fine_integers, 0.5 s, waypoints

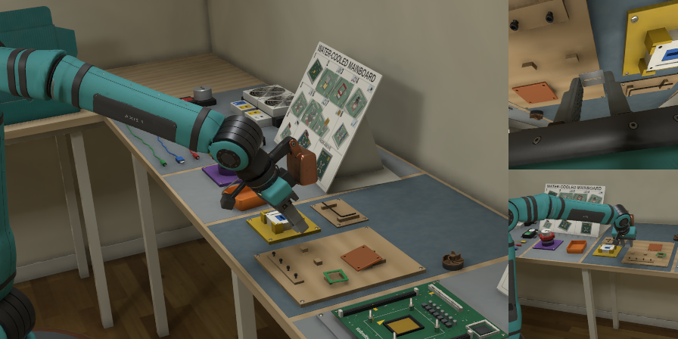R 676 334 52, 26 43 -86, -87 48 -2, 29. Camera 1596 -920 763, -59 73 -35, 79 60 -8
67648,33394,5168,-13551,22842,3380,2925

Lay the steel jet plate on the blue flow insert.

58775,40543,3992,-14632,25683,1467,0
